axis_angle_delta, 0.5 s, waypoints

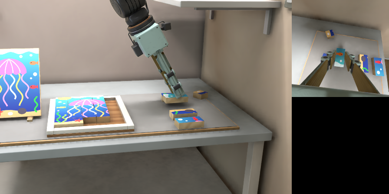R 830 -597 813, 2 -50 -87, -100 -4 0, 38. Base. Camera -298 -250 1164, 93 -20 -31, -20 -98 2

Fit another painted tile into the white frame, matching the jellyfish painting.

position: 0.8 6.6 4.1; rotation: 0.00 -0.01 -1.00 26.7; gripper: 2.9
base: 0.0 0.0 0.0
